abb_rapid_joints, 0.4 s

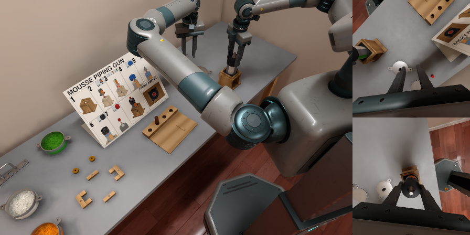R joints 104 15 -99 97 -77 83 165, 573 7 171, 0 0 -100, -100 -9 0, 58. L joints 108 33 -108 87 105 -84 46, 672 206 178, -1 1 -100, 8 100 0, 38. Torso joints 692. Base. Camera -221 516 888, 59 -15 -79, -29 -96 -3
T_ROB_R: MoveAbsJ [104.3,15.1,-99.2,97.3,-77.1,82.7,165.0], vmax, fine, tool0;
T_ROB_R: g_MoveTo 58.4;
T_ROB_L: MoveAbsJ [107.5,32.5,-107.6,86.7,105.3,-83.6,46.2], vmax, fine, tool0;
T_ROB_L: g_MoveTo 37.6;
Set_torso [692.0];
Set_base [0.0,0.0,0.0];

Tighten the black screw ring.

T_ROB_R: MoveAbsJ [104.2,15.2,-99.2,97.4,-77.2,82.8,164.3], vmax, fine, tool0;
T_ROB_R: g_MoveTo 70.4;
T_ROB_L: MoveAbsJ [107.6,32.6,-107.6,86.8,105.3,-83.6,46.2], vmax, fine, tool0;
Set_base [-0.2,0.1,0.0];
